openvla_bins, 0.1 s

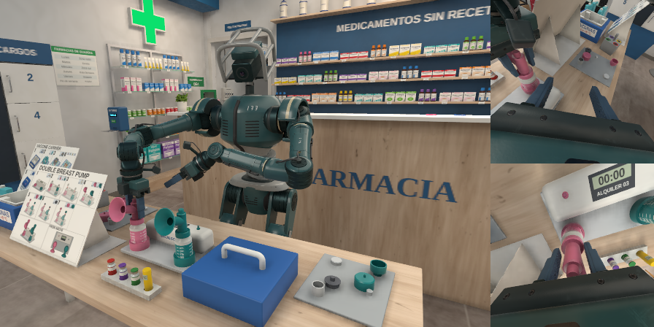R -365 165 988, 2 97 24, 82 12 -56, 44. L -271 65 1096, -84 50 22, 12 -23 97, 70. Base. Camera 522, -2 -97 -23

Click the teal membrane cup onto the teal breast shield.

128 127 128 128 128 128 107 129 128 128 128 128 128 163 128 128 128
